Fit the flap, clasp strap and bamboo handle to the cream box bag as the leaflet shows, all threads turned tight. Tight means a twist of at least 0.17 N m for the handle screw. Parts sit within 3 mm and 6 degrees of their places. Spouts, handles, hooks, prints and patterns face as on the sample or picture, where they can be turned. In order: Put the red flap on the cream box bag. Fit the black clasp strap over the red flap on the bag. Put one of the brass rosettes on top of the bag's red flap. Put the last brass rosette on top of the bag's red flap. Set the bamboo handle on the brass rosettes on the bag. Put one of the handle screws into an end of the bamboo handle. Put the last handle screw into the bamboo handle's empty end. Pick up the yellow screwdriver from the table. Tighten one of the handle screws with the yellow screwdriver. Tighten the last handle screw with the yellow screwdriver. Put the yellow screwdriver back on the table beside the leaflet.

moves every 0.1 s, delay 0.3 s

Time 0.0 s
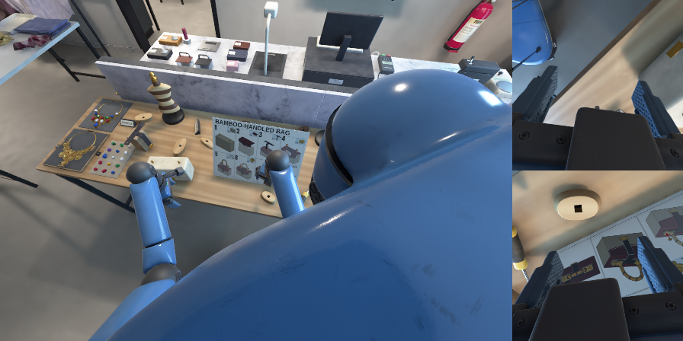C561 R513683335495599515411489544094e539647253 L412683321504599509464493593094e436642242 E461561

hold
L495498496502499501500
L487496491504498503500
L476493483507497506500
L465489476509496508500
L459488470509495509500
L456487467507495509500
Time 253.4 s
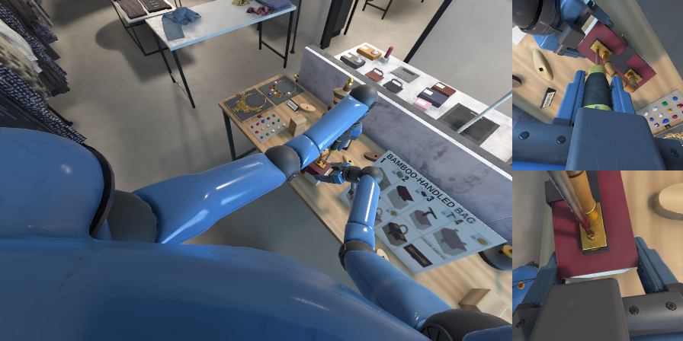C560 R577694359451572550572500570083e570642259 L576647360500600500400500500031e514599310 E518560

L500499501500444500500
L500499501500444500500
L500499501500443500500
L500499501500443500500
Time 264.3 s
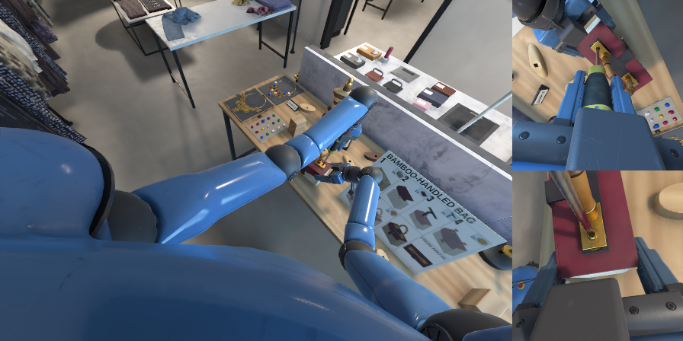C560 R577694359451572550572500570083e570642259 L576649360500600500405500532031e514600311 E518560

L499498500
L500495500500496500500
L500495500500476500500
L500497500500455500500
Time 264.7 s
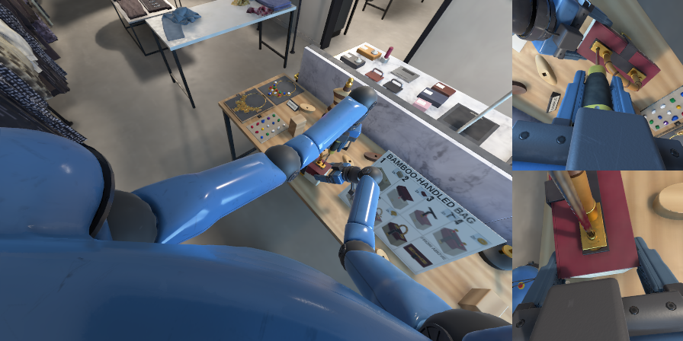C560 R577694359451572550572500570083e570642259 L576649360500600500407500536031e514599311 E518560

L500499500500446500500
L500499501500444500500
L500499501500444500500
L500499501500444500500
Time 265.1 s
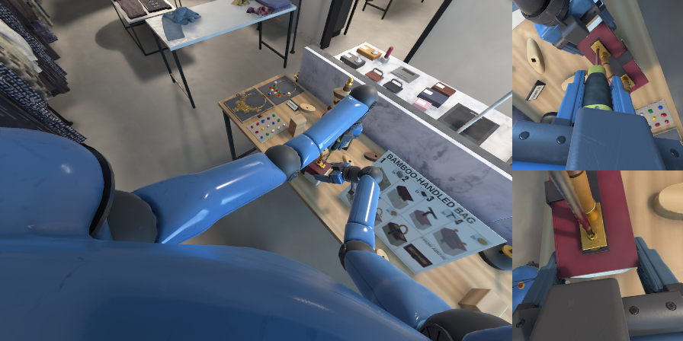C560 R577694359451572550572500570083e570642259 L576648360500600500402500480031e514599311 E518560

L500499500500443500500
L500499500500443500500
L500499500500444500500
L500499501500444500500
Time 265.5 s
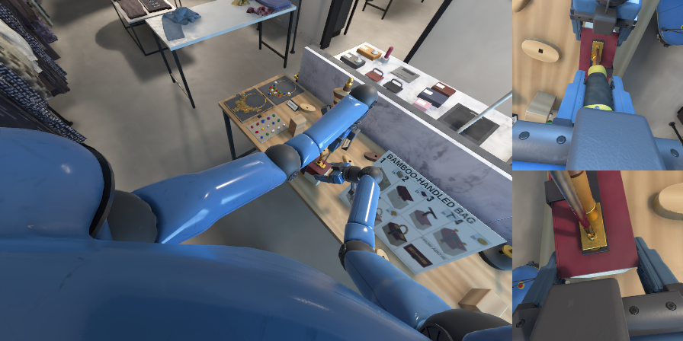C560 R577694359451572550572500570083e570642259 L576648361500600500441500419031e514599311 E518560

L499500501500443500500
L499500501500443500500
L499499500500444500500
L499499500500444500500
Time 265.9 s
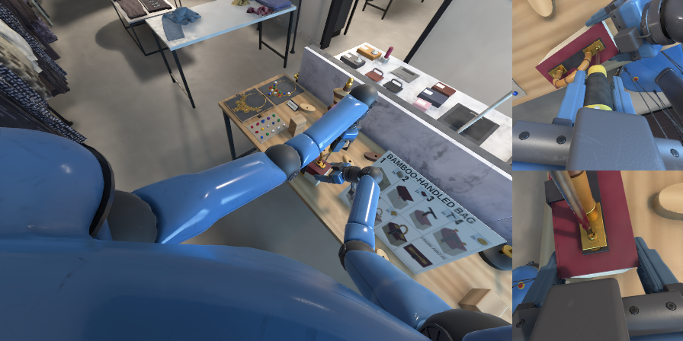C560 R577694359451572550572500570083e570642259 L576648361500600500523500403031e514599311 E518560

L499500500500444500500
L500500500500443500500
L500499500500443500500
L500499500500444500500
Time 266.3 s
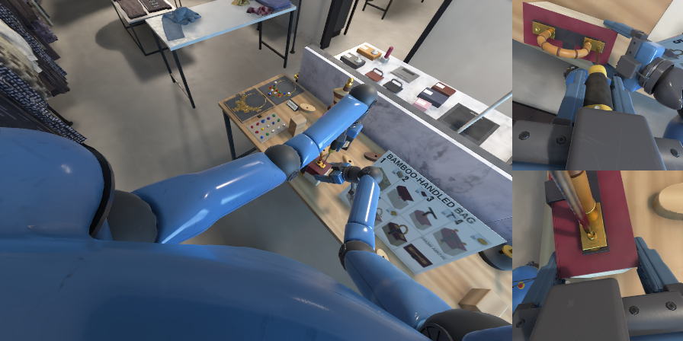C560 R577694359451572550572500570083e570642259 L576648361500600500588500453031e514599311 E518560

L499499500500444500500
L499499500500443500500
L499500500500443500500
L500501500500448500500
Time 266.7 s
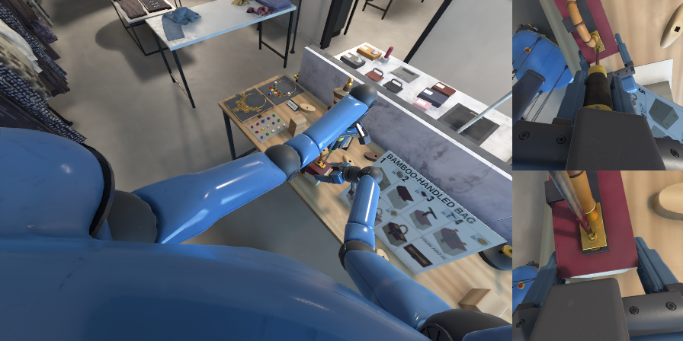C560 R577694359451572550572500570083e570642259 L576648361500600500593500536031e514599311 E518560

L500504500500467500500
L500506500
L499505500
L499503500500500500500
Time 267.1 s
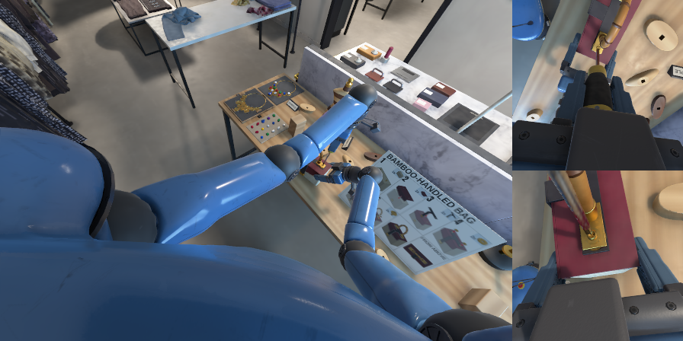C560 R577694359451572550572500570083e570642259 L576648361500600500540500592031e514599311 E518560

hold
hold
L499503500500522500500
L500503500500544500500
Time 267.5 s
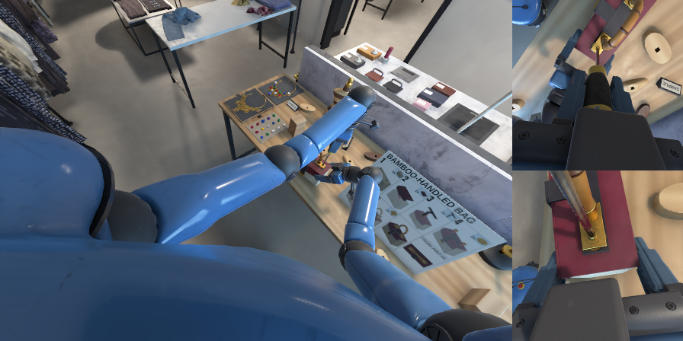C560 R577694359451572550572500570083e570642259 L576649361500600500535500593031e514599311 E518560

L500503500500552500500
L500503500500553500500
L500503500500553500500
L500503500500553500500
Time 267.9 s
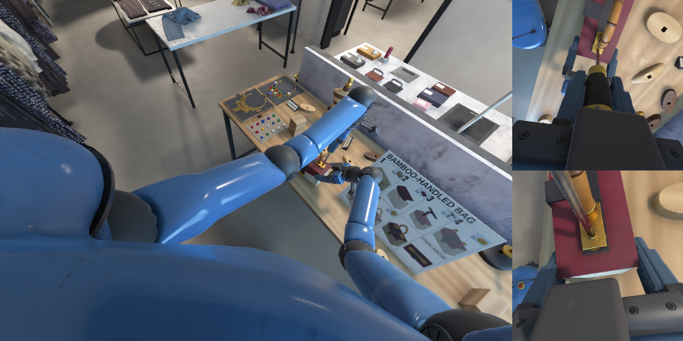C560 R577694359451572550572500570083e570642259 L576649361500600500577500564031e514599311 E518560

L500503500500553500500
L500503500500553500500
L500502500500553500500
L500502500500553500500
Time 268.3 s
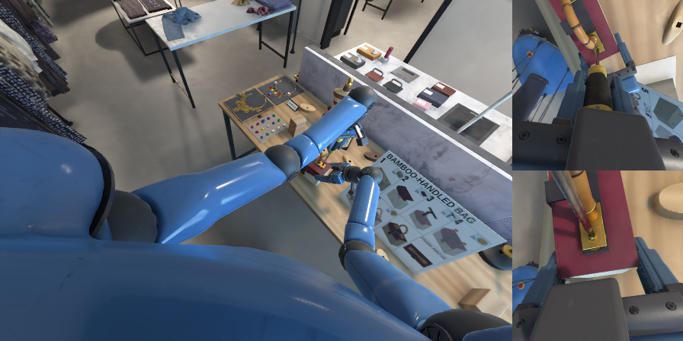C560 R577694359451572550572500570083e570642259 L576649361500600500600500491031e514599311 E518560

L500502500500553500500
L500502500500553500500
L500502500500553500500
L500502499500553500500
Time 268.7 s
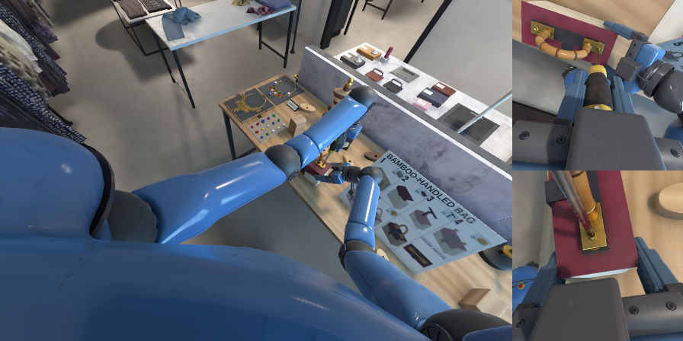C560 R577694359451572550572500570083e570642259 L576649361500600500556500417031e514599311 E518560

L500502499500553500500
L500502499500552500500
L499502499500553500500
L499502499500553500500
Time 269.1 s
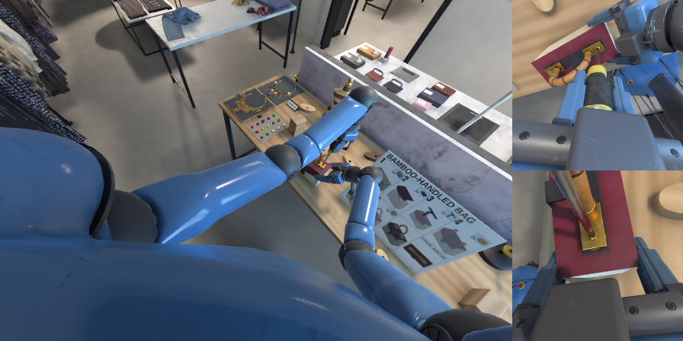C560 R577694359451572550572500570083e570642259 L576649361500600500491500400031e514599311 E518560

L499502499500553500500
L499502499500553500500
L499502501499553500500
L499502501499553500500
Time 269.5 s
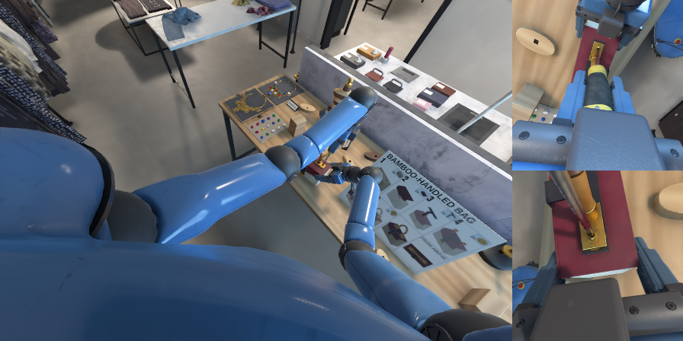C560 R577694359451572550572500570083e570642259 L576649360500600500423500436031e514600310 E518560

L499502500500553500500
L499502500500549500500
L499502500500531500500
hold
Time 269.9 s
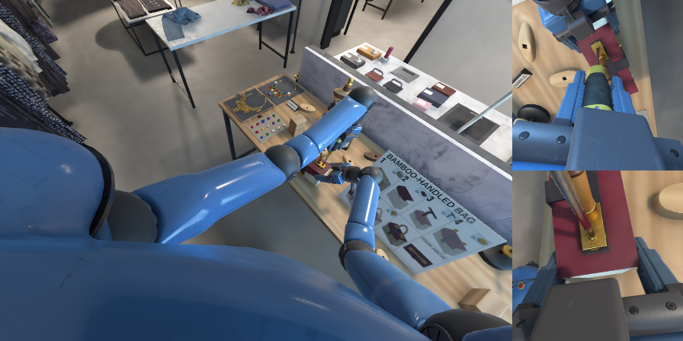C560 R577694359451572550572500570083e570642259 L576649360500600500402500518031e514599311 E518560

hold
hold
L500498500
L500495500500496500500
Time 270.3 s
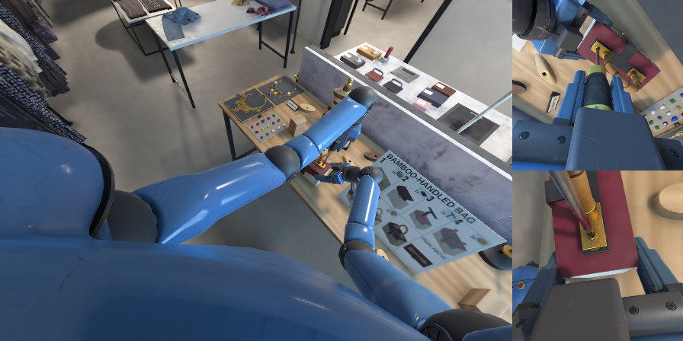C560 R577694359451572550572500570083e570642259 L576649360500600500406500535031e514600311 E518560

L500494500500476500500
L500497500500455500500
L500499500500446500500
L500499500500444500500
L500499500500444500500
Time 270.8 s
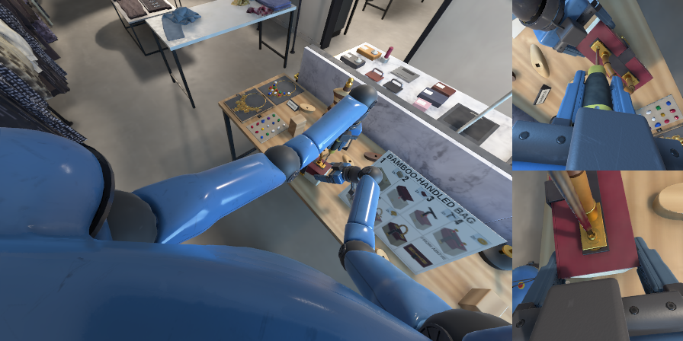C560 R577694359451572550572500570083e570642259 L576648360500600500400500501031e514599311 E518560

L500500500500443500500
L500500500500443500500
L500500500500444500500
L500499501500444500500
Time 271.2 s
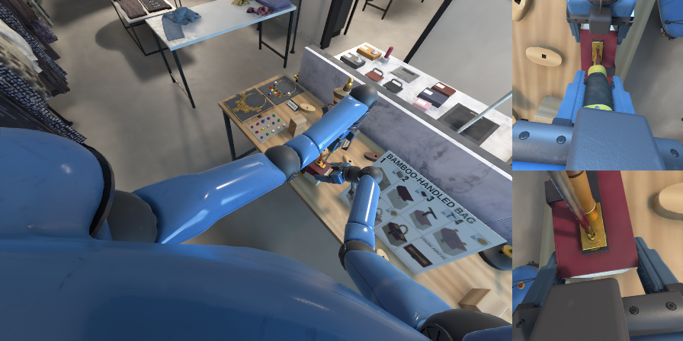C560 R577694359451572550572500570083e570642259 L576648360500600500434500425031e514599310 E518560

L500499501500443500500
L500499501500443500500
L500499500500444500500
L500499501500444500500
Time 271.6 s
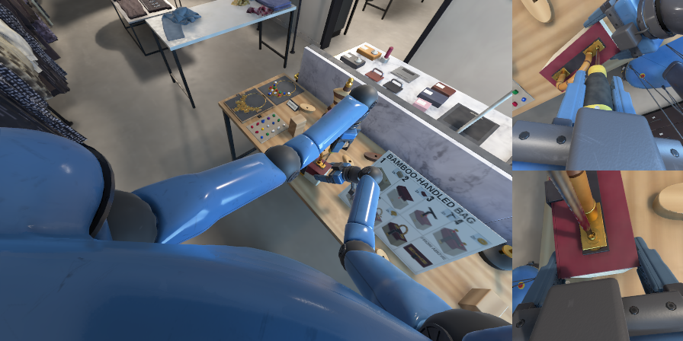C560 R577694359451572550572500570083e570642259 L576648360500600500513500401031e514599311 E518560

L500499501500443500500
L499499501500443500500
L499500500500444500500
L499500500500444500500
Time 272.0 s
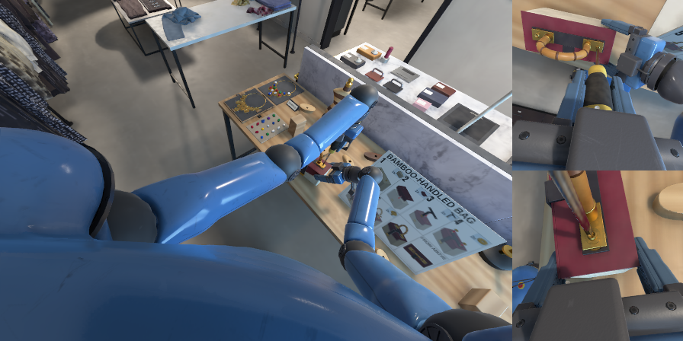C560 R577694359451572550572500570083e570642259 L576648361500600500584500445031e515598311 E518560

L499499500500444500500
L499499501500443500500
L500499501500443500500
L500499499501444500500
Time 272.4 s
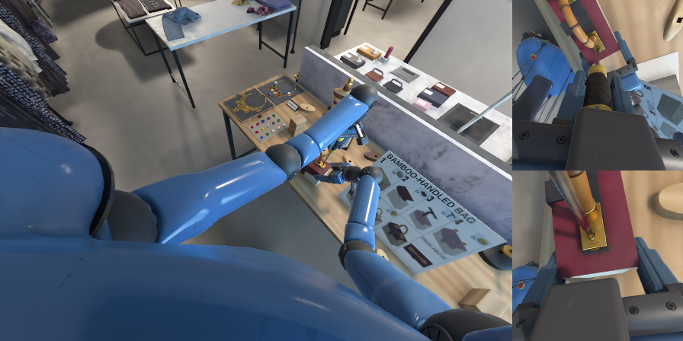C560 R577694359451572550572500570083e570642259 L576648361500600500596501527031e514598311 E518560

L499500498501448500500
L499504500500467500500
L500507501
L500505500500498500500
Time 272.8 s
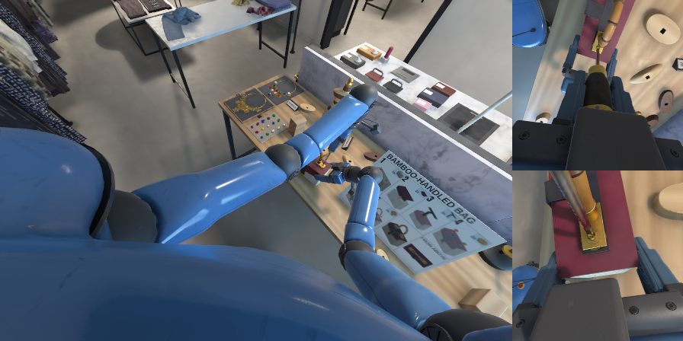C560 R577694359451572550572500570083e570642259 L576648360500600500545500589031e514599311 E518560

hold
hold
L500503500500517500500
L500503500500533500500
